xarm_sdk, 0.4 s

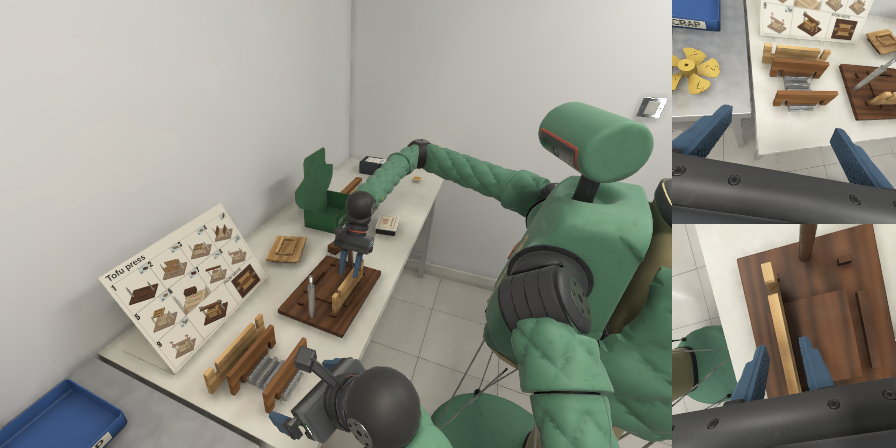R 564 165 110, -4 37 -93, 99 12 0, 34. L 376 612 231, 73 -16 -66, -15 -99 8, 110. Base. Camera 139 871 753, 48 -72 -50, -83 -55 0
right.set_servo_cartesian([563.8, 165.4, 110.1, 179.8, -21.6, 97.0])
right.set_gripper_position(266)
left.set_servo_cartesian([376.0, 611.9, 231.4, 173.4, -48.0, -3.8])
left.set_gripper_position(850)
base.move(0.0, 0.0, 0.0)

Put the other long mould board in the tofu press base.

right.set_servo_cartesian([572.9, 197.0, 181.3, 179.9, -21.6, 97.1])
left.set_servo_cartesian([376.0, 611.9, 232.3, 173.5, -48.1, -3.9])
base.move(-0.1, 0.0, 0.0)
